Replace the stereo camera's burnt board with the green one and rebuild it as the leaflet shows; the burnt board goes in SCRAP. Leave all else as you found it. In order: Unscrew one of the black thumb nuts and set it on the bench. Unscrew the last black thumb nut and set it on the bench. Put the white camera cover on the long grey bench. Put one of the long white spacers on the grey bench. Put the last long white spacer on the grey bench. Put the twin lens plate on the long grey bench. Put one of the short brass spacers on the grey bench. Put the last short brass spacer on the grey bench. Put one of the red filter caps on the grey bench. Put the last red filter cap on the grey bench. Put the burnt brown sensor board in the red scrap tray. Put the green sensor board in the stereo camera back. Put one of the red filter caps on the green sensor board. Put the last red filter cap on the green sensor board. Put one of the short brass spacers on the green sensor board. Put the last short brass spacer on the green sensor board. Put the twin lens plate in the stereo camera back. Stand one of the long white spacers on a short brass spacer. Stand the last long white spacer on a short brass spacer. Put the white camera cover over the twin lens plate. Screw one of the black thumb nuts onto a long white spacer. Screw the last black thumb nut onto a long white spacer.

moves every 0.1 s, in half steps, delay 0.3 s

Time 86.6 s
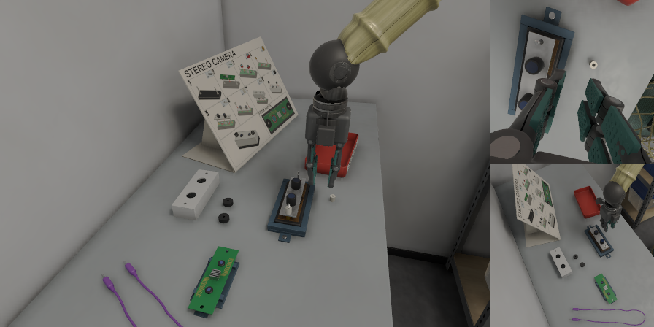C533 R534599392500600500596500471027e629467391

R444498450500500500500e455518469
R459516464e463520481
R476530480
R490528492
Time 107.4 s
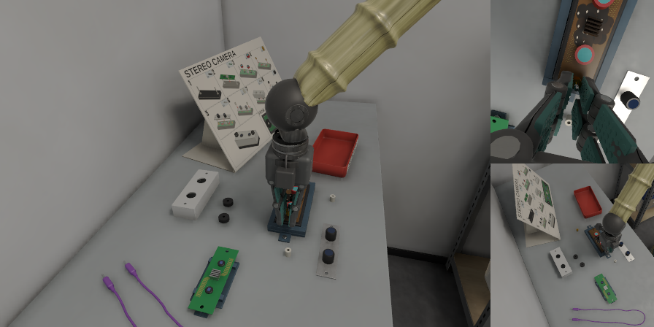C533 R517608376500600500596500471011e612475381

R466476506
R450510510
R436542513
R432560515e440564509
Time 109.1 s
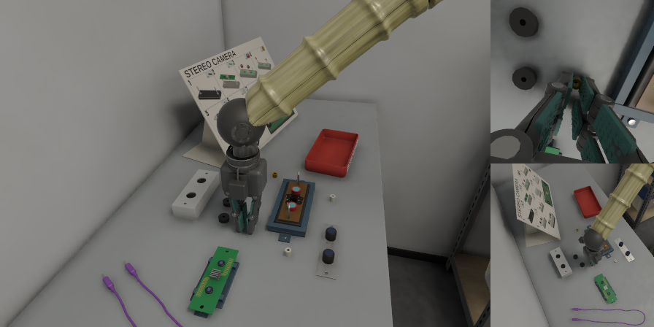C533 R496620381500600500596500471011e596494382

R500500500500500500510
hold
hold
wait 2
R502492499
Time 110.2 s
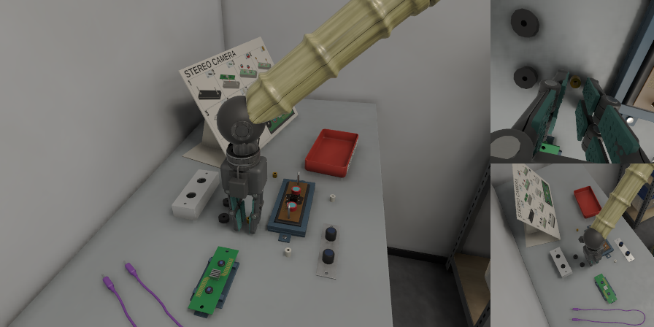C533 R496617381500600500596500471021e598491382

R571460551e565454542
R577474554e564460541
R573484551
R567490546
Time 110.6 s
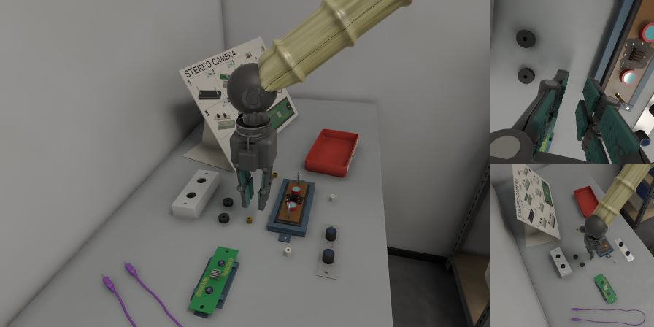C533 R505603387499600501596501471032e610480387

R553500538499500498500
R541510529
R525516518
R509514506
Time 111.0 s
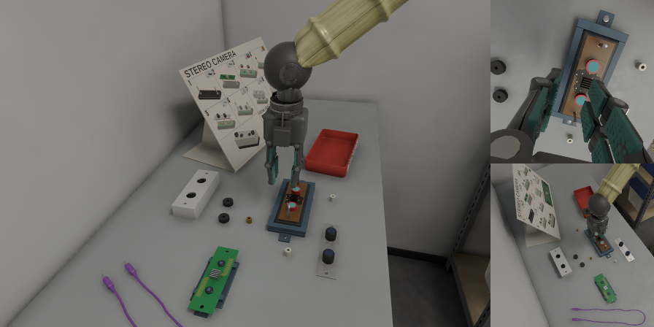C533 R520600398499600500596501471034e621474394

R501508502
R500504500
hold
hold
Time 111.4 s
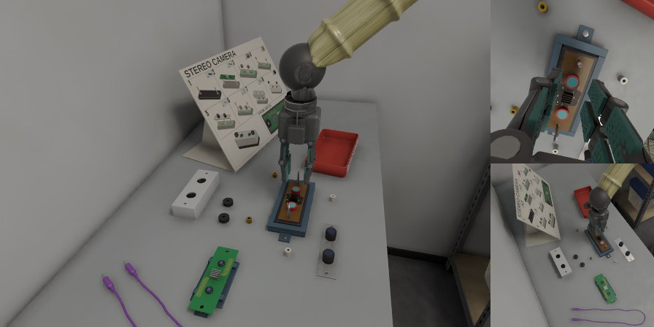C533 R524603402500600500596500471034e622474395

R499512498
R500524500e491512508
R500536500e487516510
R500540500e484516505
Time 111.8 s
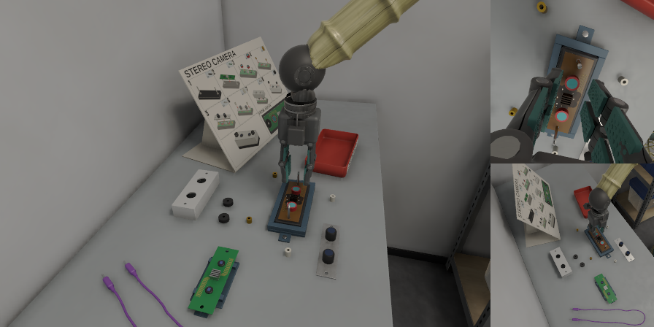C533 R525604402500600500596500471034e622475395

R500530500e487512501
R502518499e492508502
R502508499
hold
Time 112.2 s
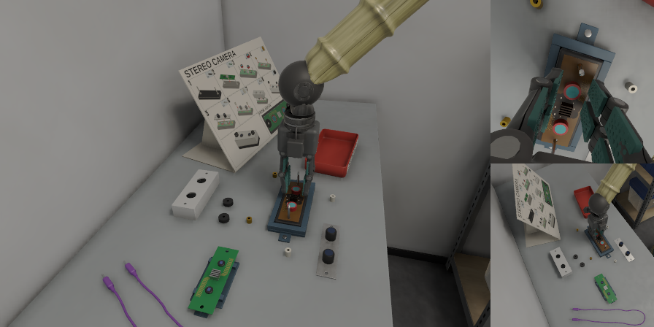C533 R524612402500600500596500471034e618478397

hold
R500498500500500500481
R500500500
hold
hold
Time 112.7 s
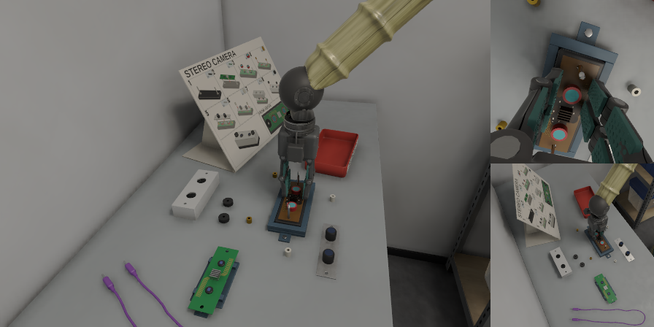C533 R525613402500600500596500471034e618479397

hold
R500500500500500500496
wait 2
R499486498
R501472497
R511458491
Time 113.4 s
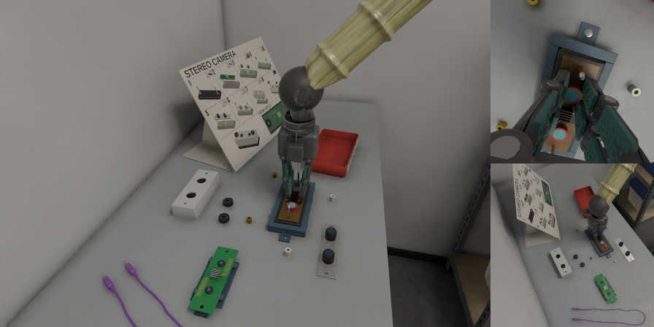C533 R525613402500600500596500471018e618479397

R527458483
R550482470e536466490
R566514458e529470487
R568536454e518478484
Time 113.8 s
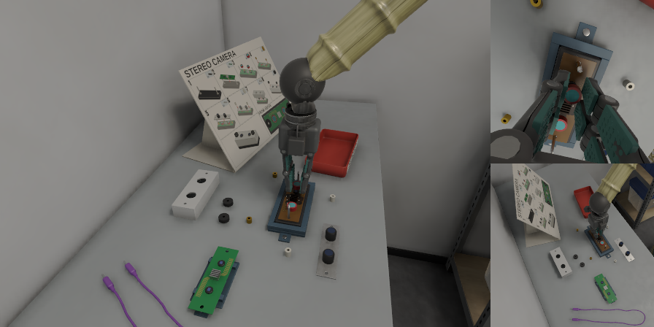C533 R526607401500600500596500471018e623473395

R559544459e507486484
R540548473e492500491
R521546488e483512499
R507536496e482514501
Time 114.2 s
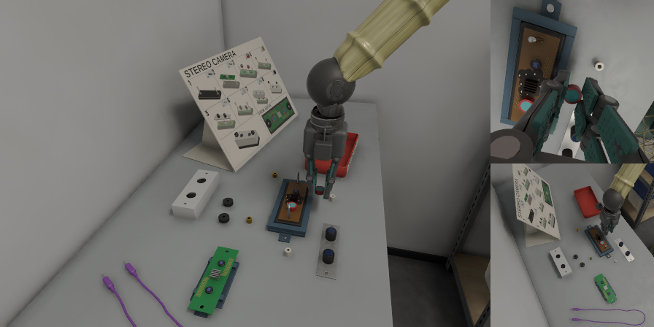C533 R540610392500600500596500471018e627468391

R502522499e488510500
Re496504500
hold
hold
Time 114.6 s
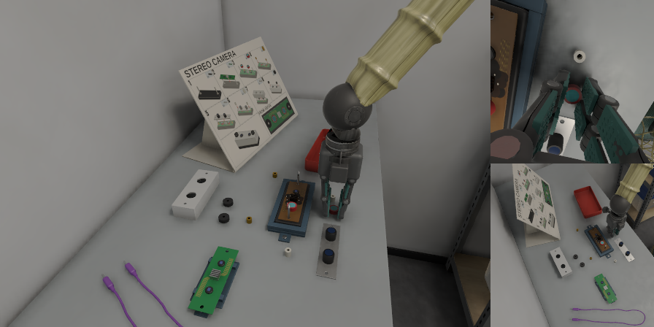C533 R544619390500600500596500471018e624471391

hold
R499500498500500500510
hold
R500500500
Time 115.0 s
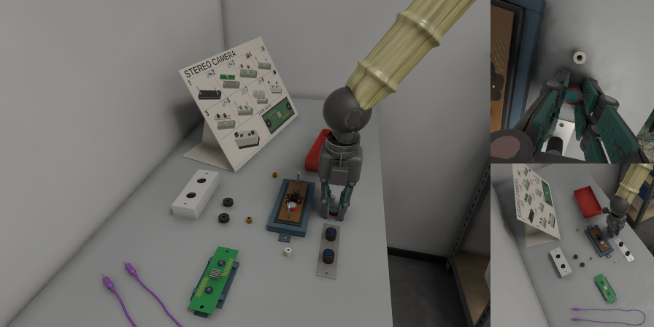C533 R544620390500600500596500471018e624471391

hold
R500494500
R500484500
R495466499
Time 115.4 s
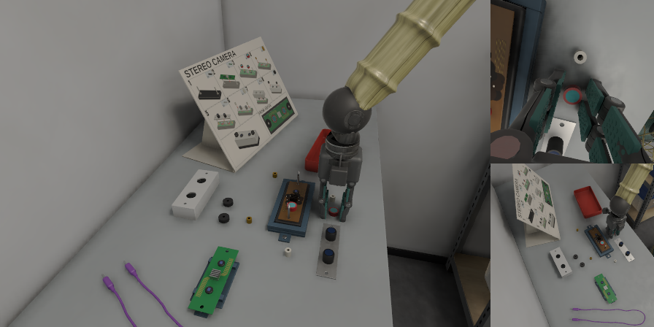C533 R544620389500600500596500471028e623471391

R487444498
R469436495e519484496
R443440495e498498497
R427454495500500500506e479510492
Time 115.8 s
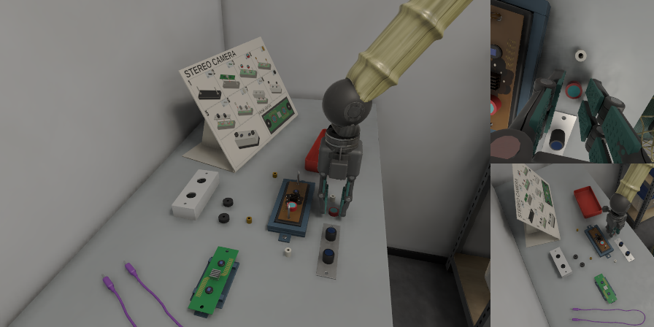C533 R543613389500600500596500471028e627468390

R426470493e469518491
R435484493e465522493
R449498496e466522495
R463506497e474518495
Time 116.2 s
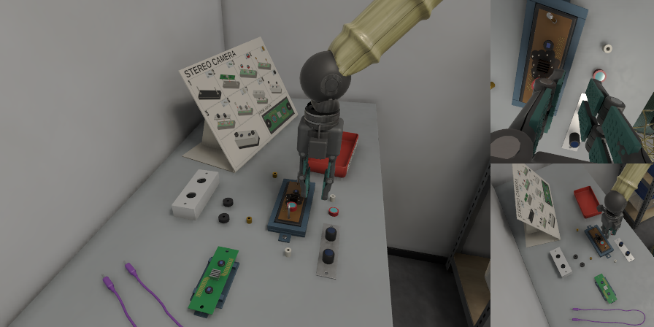C533 R529602388500600500596500471035e624469389

R482512497e485512498
R495508499e493506500
Re498502501
hold
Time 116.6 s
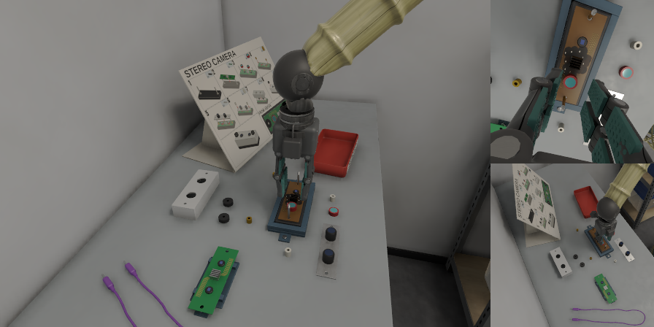C533 R520603387500600500596500471034e618473388

hold
R500512500
R502526499
R502538499
R500540500
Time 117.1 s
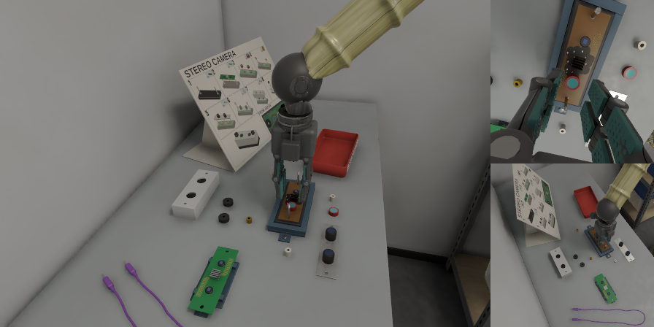C533 R520603387500600500596500471034e617474388

R500530500
R500520500
hold
hold
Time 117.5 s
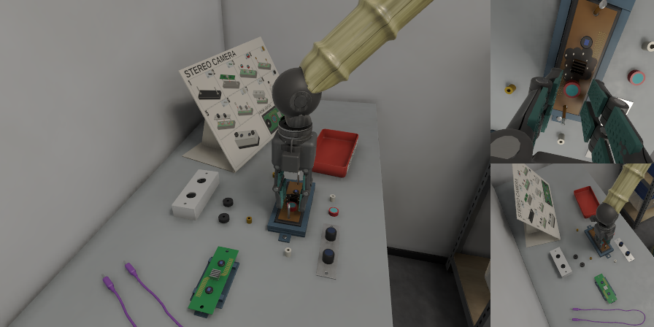C533 R520611387500600500596500471034e614477388

R500498500500500500481
hold
hold
hold
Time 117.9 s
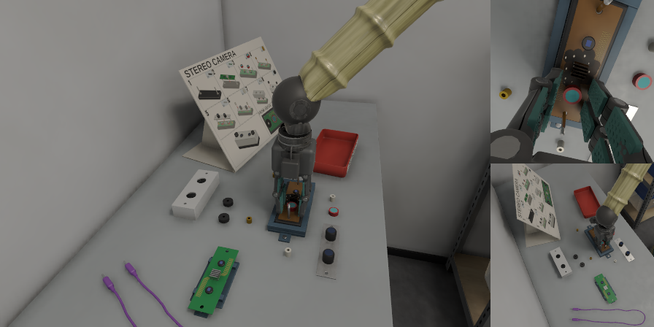C533 R520613387500600500596500471034e613477388

R501500497
R501500497500500500496e500502504
Re500502504
R500500500
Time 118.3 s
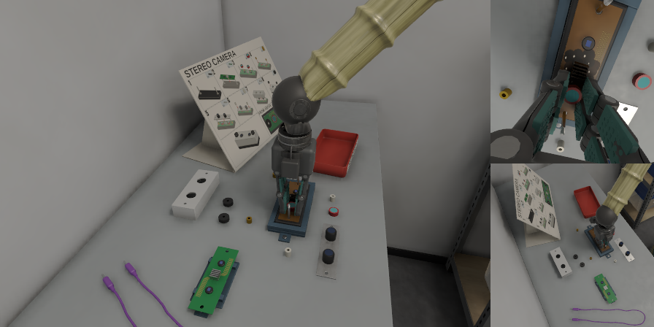C533 R520613387500600500596500471018e613477388

hold
R500498500
R500488500
R500474500
R497456499
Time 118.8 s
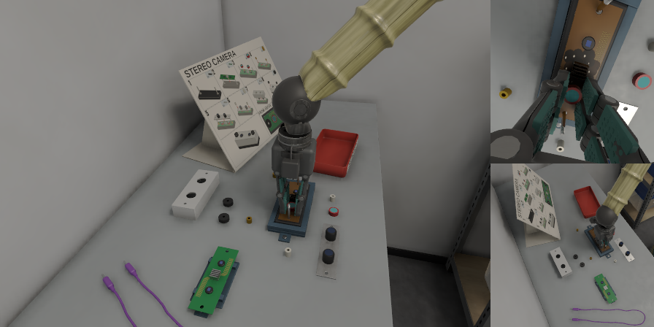C533 R520613387500600500596500471018e613478389

R489444502e518484499
R471458510e502500503
R451484520e478522506
R436520525e456546508
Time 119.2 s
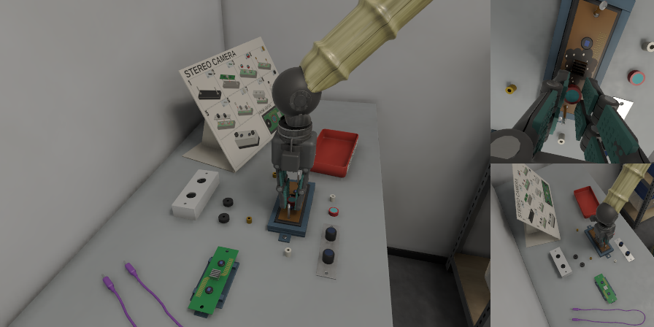C533 R520606388500600500596500471018e617474388

R428542527e442562509
R437554524e446562507
R453556519e454556505
R470550511e467542504
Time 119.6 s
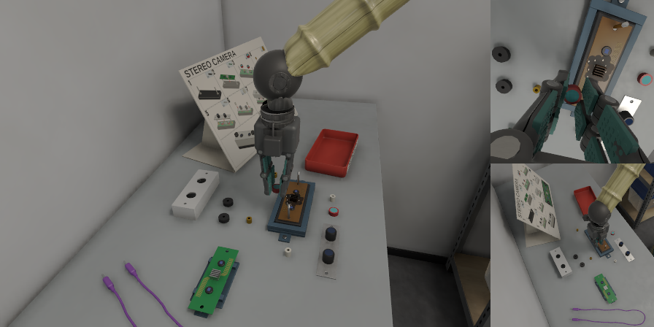C533 R508605392501600499596499471018e608483390

R485542507e479530504
R497530502e488516503
R500520500e494510501
Re497504499
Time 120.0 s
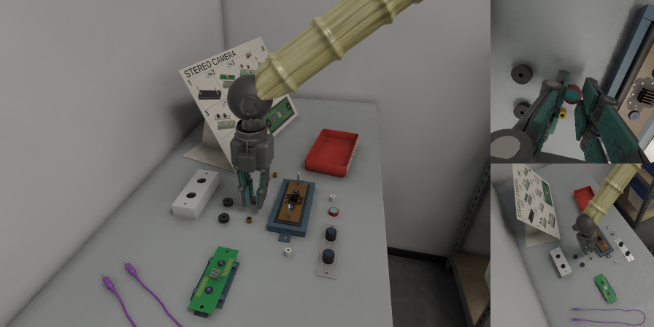C533 R499616395500600499596500471018e600493391

hold
hold
R502500499
R501500497502500499510
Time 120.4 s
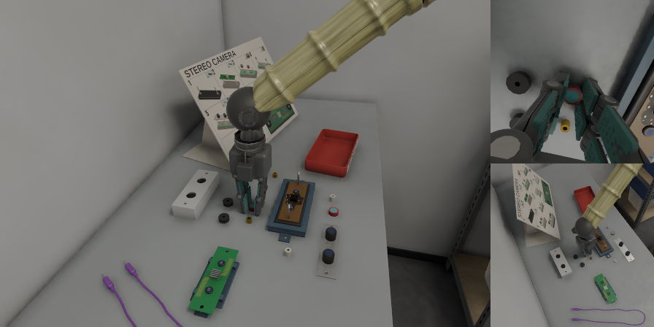C533 R499620396500600499596500471018e599495391

hold
hold
R500500500
R500498500
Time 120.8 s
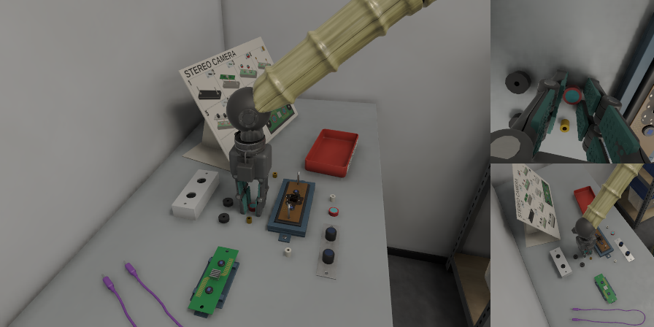C533 R499620395500600500596500471028e599495390

R500490500
R502476499
R509454499e522474505
R521438499
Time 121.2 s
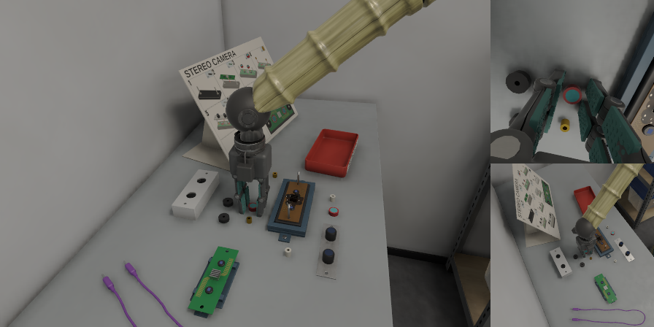C533 R499619395500600500596500471028e599494390

R544438499
R565446496500500500503
R572460496
R571474497e556454511
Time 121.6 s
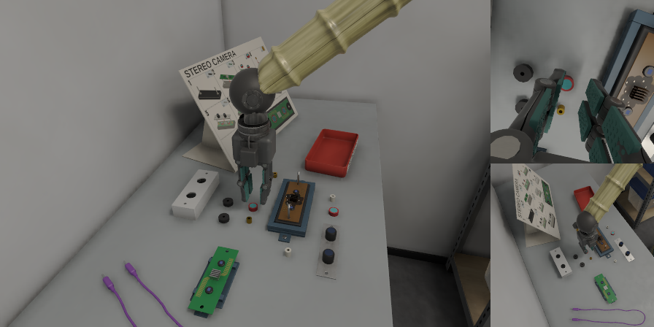C533 R504608395500600500596500471028e606485390

R559490497e544470511
R546502498
R524508497
R511510498
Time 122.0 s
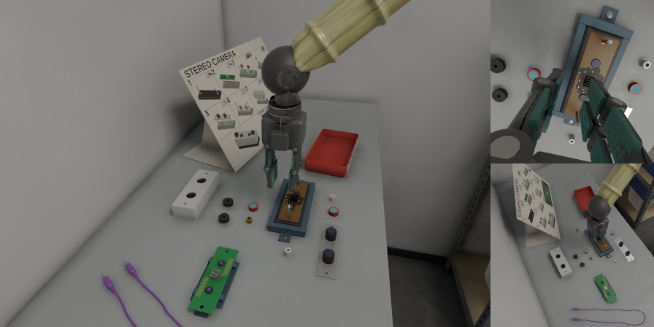C533 R519602395500600500596501471031e619475392

R503508501
hold
hold
hold
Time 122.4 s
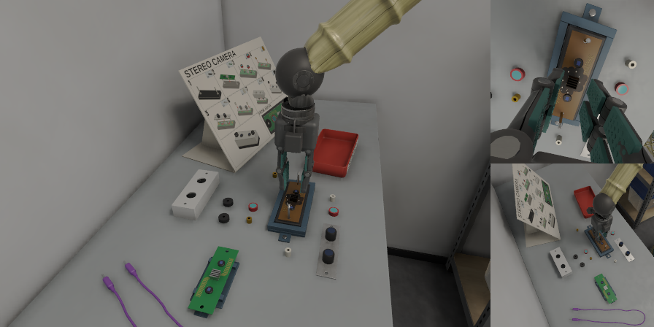C533 R522603395500600500596500471031e620474392

R500512500
R500526500
R499536498
R499540498
R502530499
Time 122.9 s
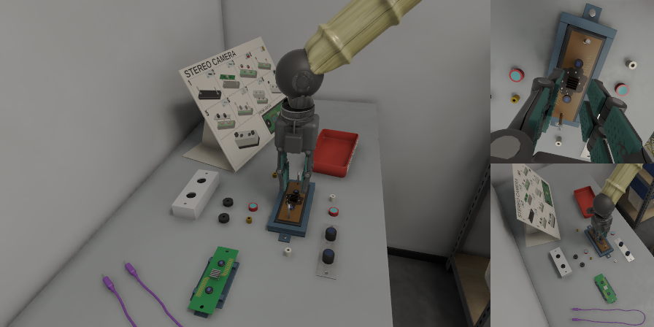C533 R523605395500600500596500471031e619475392

R502518499
R501508497
hold
R500500500
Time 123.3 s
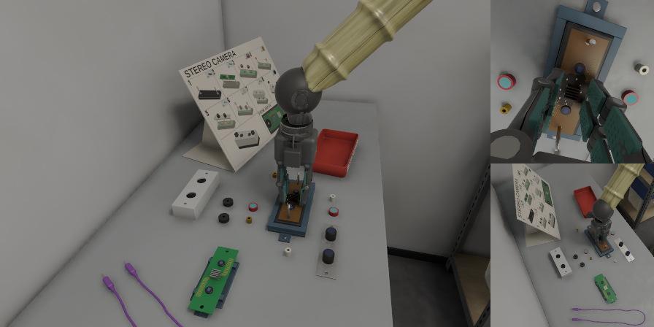C533 R522612395500600500596500471031e616478392

R500498500500500500480
hold
hold
hold
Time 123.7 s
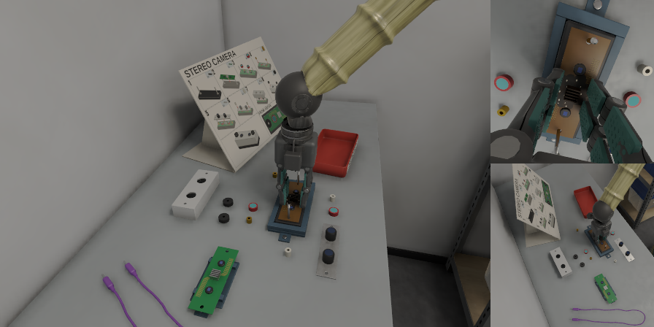C533 R522613395500600500596500471031e615478392

hold
R500500500500500500494
hold
hold
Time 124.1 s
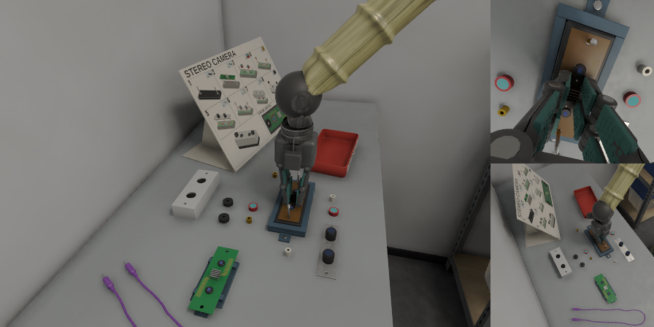C533 R522613395500600500596500471015e615478392

R500488500
R500472500e516488507
R501452497
R502440499
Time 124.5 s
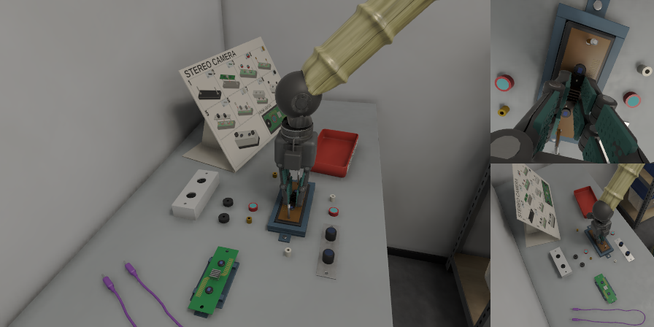C533 R522612395500600500596500471015e616477392

R503430505
R509430515
R525446541500502500500e547480523
R540468567500504500500
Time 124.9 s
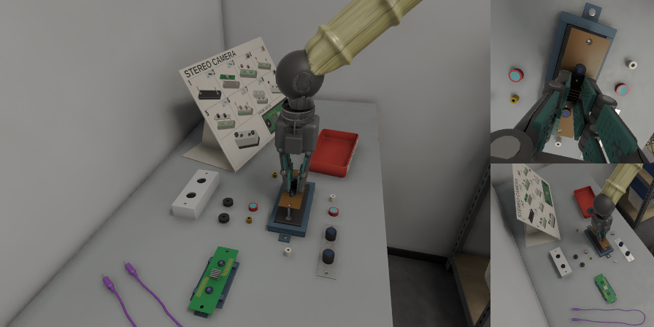C533 R523600395500600500596500471015e621472391

R554492589498506501500
R563508600499506498500e552502555
R567514607499506498500e552506559
R567516611502508499500e552508555
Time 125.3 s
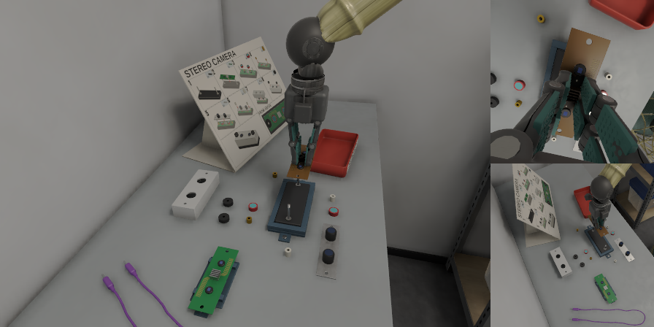C533 R531592409499600500595500468015e632469398

R567516607502508499500
R564516602502506499500
R556522588500504500500e538516543
R544532569500504500500e527520540
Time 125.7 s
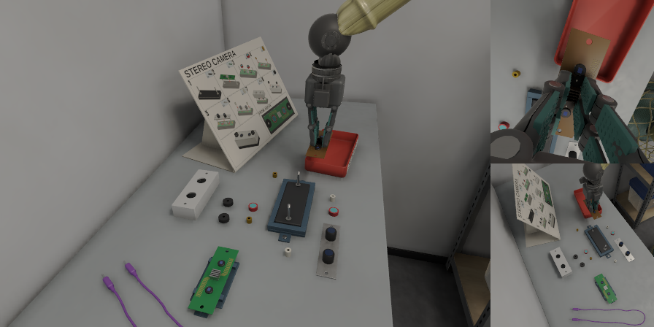C533 R546595433500600500593500463015e644471411

R528542546e508520528
R515544524502502499500e493518516
R505534509e488514507
R500520500e492508502
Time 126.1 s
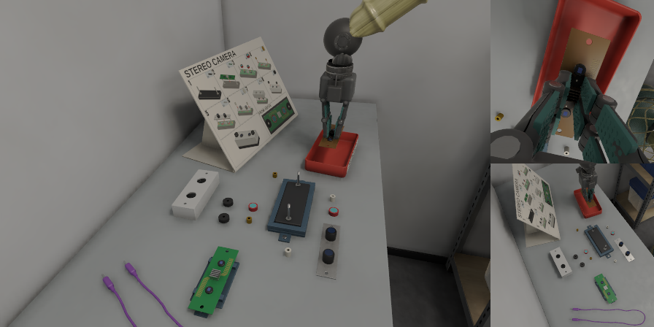C533 R555602449500600499592500461015e650475420

R499508498e496502500
hold
hold
hold
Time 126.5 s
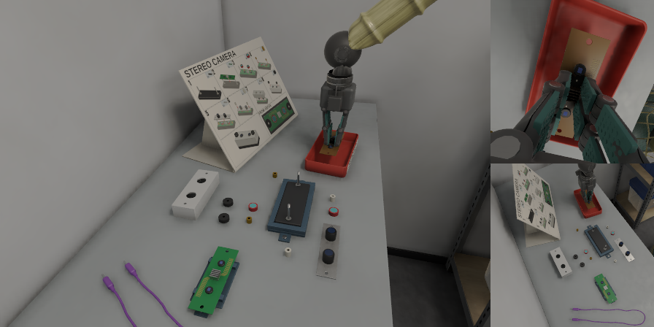C533 R556608450500600500592500460015e648477421

R503512501500502500500
R505526501500506500500
R504538502
R504542502500502500500e485518509
R503532501e489514509
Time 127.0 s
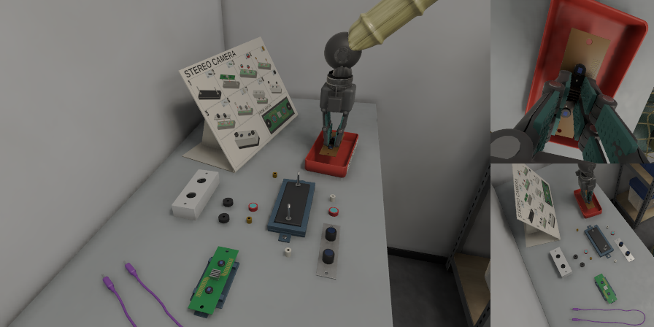C533 R557610450500600500591500459015e647478421

R502520499e493508504
Re497504502
R499502498
hold
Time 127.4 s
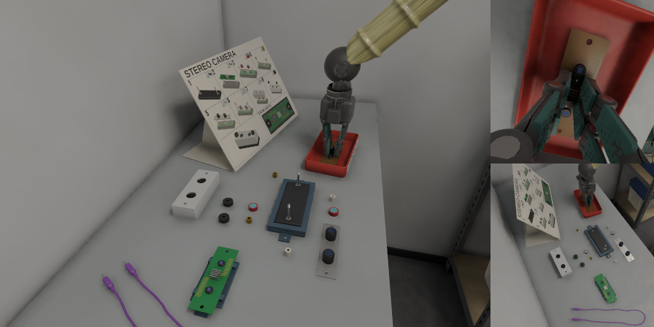C533 R557617451500600499590500457015e644481423

hold
R500500500
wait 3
R499500498500500500510
hold
R500500500
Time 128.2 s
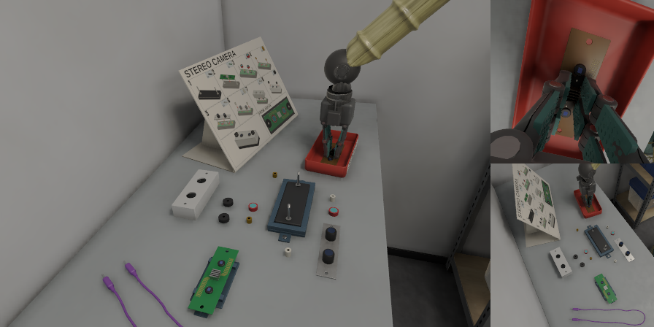C533 R557618451500600500590500457015e644481423

hold
R500494500
R499484498
R499466498
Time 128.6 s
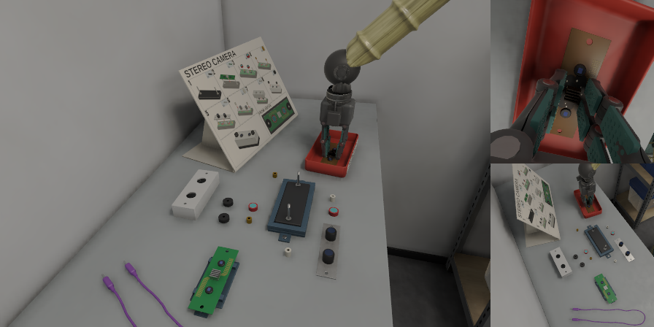C533 R557618451500600499590500457025e644481423

R499440498
R493424488e525468480
R478424467e513468471
R460442445500498500500e490472464
